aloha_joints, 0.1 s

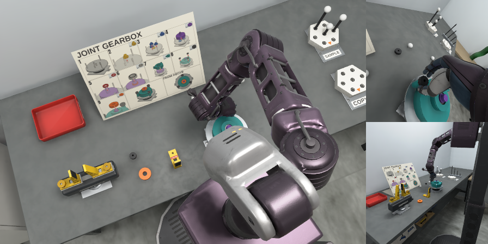R joints 71 25 -141 92 -120 72 3, 360 -236 104, 0 0 -100, -5 -100 0, 30, tips 13 18 104, 20 61 106, 5 60 105, -8 34 55, -18 33 50. Torso joints 926. Base. Camera 73 91 1207, 28 -16 -95, -52 -86 0
[1.244, 0.440, -2.467, 1.605, -2.088, 1.264, 0.060, 0.38, 0.013, 0.018, 0.104, 0.020, 0.061, 0.106, 0.005, 0.060, 0.105, -0.008, 0.034, 0.055, -0.018, 0.033, 0.050, 0.926, 0.000, 0.000, 0.000]

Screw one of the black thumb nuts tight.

[1.254, 0.461, -2.573, 1.747, -2.457, 1.267, -0.064, 0.26, 0.013, 0.022, 0.104, 0.020, 0.055, 0.105, 0.005, 0.056, 0.105, -0.008, 0.034, 0.055, -0.018, 0.033, 0.049, 0.926, 0.000, 0.000, 0.000]
